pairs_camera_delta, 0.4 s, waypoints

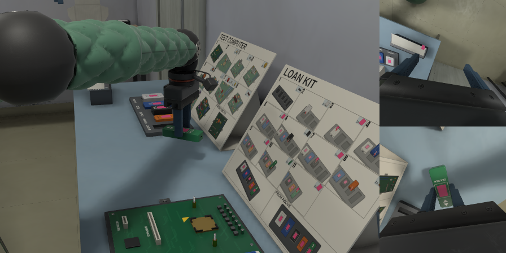R -19 7 1023, 0 93 36, -41 33 -85, 33. L -529 -510 1607, 0 93 36, -41 -33 85, 110. Camera 466, 0 -93 -36

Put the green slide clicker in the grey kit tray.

R: position x=-5 y=-21 z=+35 rotation rx=+0.2 ry=-36.9 rz=-14.2 grip=-8 | L: position x=+0 y=+0 z=-1 rotation rx=+0.0 ry=+0.0 rz=-0.1
